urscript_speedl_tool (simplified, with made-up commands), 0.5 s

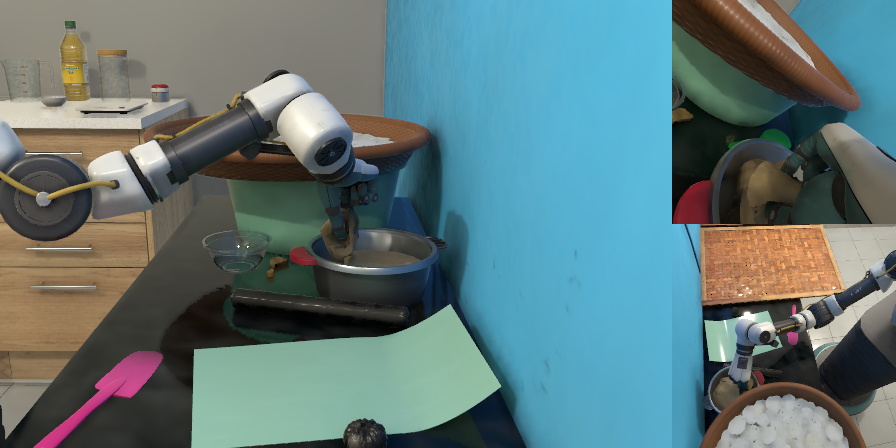R 14 270 931, 13 96 25, 26 -28 93, 12, tips 14 28 124, 16 65 125, 6 45 63, -10 43 56, -22 42 51. Camera 388, 0 28 96, 100 -1 0

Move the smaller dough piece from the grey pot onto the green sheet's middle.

speedl(in_tool([-0.014, -0.007, -0.017, -0.02, -0.02, -0.01]), a=5)
rq_move(255)
set_thumb([0.001, 0.005, 0.000])
set_index([0.002, -0.006, 0.000])
set_middle([0.000, 0.000, 0.000])
set_ring([0.000, 0.000, 0.000])
set_little([0.000, 0.000, 0.000])
